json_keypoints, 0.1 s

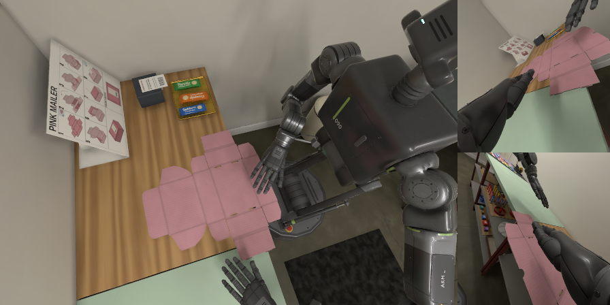R 279 0 852, 18 18 -97, 68 69 25, 29, tips 59 102 74, 26 142 99, 4 151 105, -18 136 105, -42 113 94. L 475 323 854, 14 -28 -95, -40 86 -31, 27, tips 56 -104 74, 26 -140 101, 4 -152 104, -17 -144 98, -40 -122 85. Base. Camera 561 226 1665, -17 -40 -90, -96 29 6
{"right": {"points": [257.2, -21.0, 968.5, 262.0, -16.6, 846.2, 295.6, 17.2, 858.7], "thumb": [59.0, 102.0, 74.4], "index": [25.7, 141.7, 99.4], "middle": [4.4, 150.8, 104.6], "ring": [-17.5, 136.4, 105.4], "little": [-41.6, 112.9, 94.0]}, "left": {"points": [458.8, 356.7, 967.6, 465.5, 343.5, 846.2, 484.6, 302.7, 861.0], "thumb": [56.1, -103.9, 74.3], "index": [26.2, -140.5, 100.8], "middle": [4.1, -152.0, 104.0], "ring": [-17.4, -144.4, 98.0], "little": [-39.8, -122.4, 85.2]}, "base": [0.0, 0.0, 0.000]}

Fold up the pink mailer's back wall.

{"right": {"points": [256.8, -21.1, 967.3, 262.0, -16.4, 845.1, 295.0, 16.8, 857.3], "thumb": [55.2, 103.7, 74.5], "index": [26.9, 143.1, 97.3], "middle": [4.3, 153.7, 101.8], "ring": [-17.5, 143.4, 98.6], "little": [-40.6, 121.6, 86.4]}, "left": {"points": [459.9, 356.2, 966.7, 466.8, 342.7, 845.4, 485.6, 302.5, 860.0], "thumb": [55.4, -103.9, 74.5], "index": [26.6, -143.2, 97.1], "middle": [4.1, -153.5, 101.5], "ring": [-17.3, -144.5, 97.8]}, "base": [0.0, 0.1, 0.000]}
